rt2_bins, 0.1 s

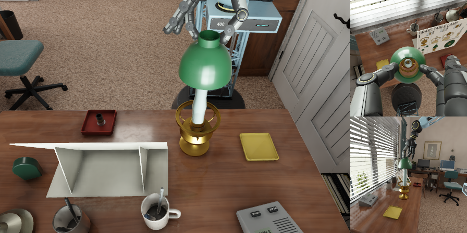R 716 -175 486, 37 -10 -92, -26 -97 0, 49, tips 0 -37 175, 30 103 174, 0 36 178, -30 94 177. Camera 1240 -246 754, -66 -2 -75, -4 100 1

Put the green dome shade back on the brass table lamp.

0 127 127 117 128 128 128 197 128 128 128 128 128 128 128 128 128 128 128 128
